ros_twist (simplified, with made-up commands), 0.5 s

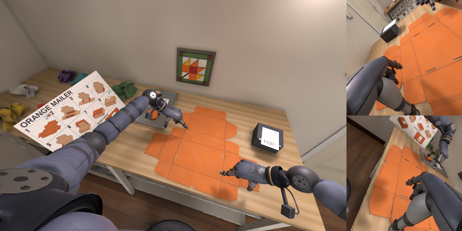R 399 -135 62, 2 14 -99, 15 98 14, 71, tips 15 -12 123, 15 104 124, 6 43 76, -10 41 67, -22 39 61. L 571 188 63, 2 -14 -99, -20 97 -14, 72, tips 15 12 123, 15 -106 124, 6 -44 74, -10 -40 66, -22 -39 60. Base. Camera 124 29 662, 63 25 -73, 37 -93 0

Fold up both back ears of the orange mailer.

right_twist: {linear: {x: 0.175, y: -0.007, z: -0.042}, angular: {x: -0.07, y: 0.01, z: 0.17}}
right_gripper: {position: 0.038}
right_thumb: {thumb_x: 0.002, thumb_y: 0.051, thumb_z: -0.023}
right_index: {index_x: 0.001, index_y: -0.044, index_z: -0.017}
right_middle: {middle_x: 0.000, middle_y: 0.000, middle_z: 0.000}
right_ring: {ring_x: -0.001, ring_y: 0.002, ring_z: -0.002}
right_little: {little_x: 0.002, little_y: 0.000, little_z: -0.002}
left_twist: {linear: {x: 0.006, y: 0.012, z: -0.041}, angular: {x: 0.06, y: 0.01, z: -0.16}}
left_gripper: {position: 0.037}
left_thumb: {thumb_x: 0.000, thumb_y: -0.053, thumb_z: -0.028}
left_index: {index_x: -0.002, index_y: 0.046, index_z: -0.018}
left_middle: {middle_x: 0.000, middle_y: 0.000, middle_z: 0.000}
left_ring: {ring_x: 0.000, ring_y: 0.000, ring_z: 0.000}
left_little: {little_x: 0.000, little_y: 0.000, little_z: 0.000}
cmd_vel: {linear: {x: 0.000, y: 0.000}, angular: {z: 0.000}}
